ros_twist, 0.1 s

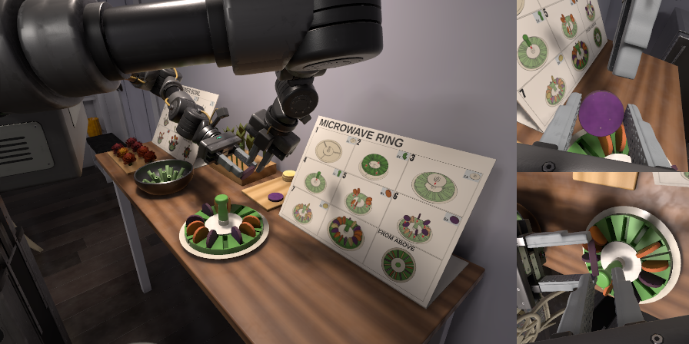R 479 -71 199, -23 48 -85, 46 -72 -53, 20. L 467 -26 169, 39 -83 -40, -90 -44 3, 45. Base. Camera 206 -695 497, 37 83 -43, 91 -42 -4

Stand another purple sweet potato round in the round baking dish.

right_twist: {linear: {x: -0.021, y: 0.065, z: -0.085}, angular: {x: 0.08, y: 0.18, z: -0.23}}
right_gripper: {position: 0.020}
left_twist: {linear: {x: -0.001, y: -0.012, z: -0.002}, angular: {x: -0.04, y: -0.05, z: -0.01}}
left_gripper: {position: 0.044}
cmd_vel: {linear: {x: 0.000, y: 0.000}, angular: {z: 0.00}}
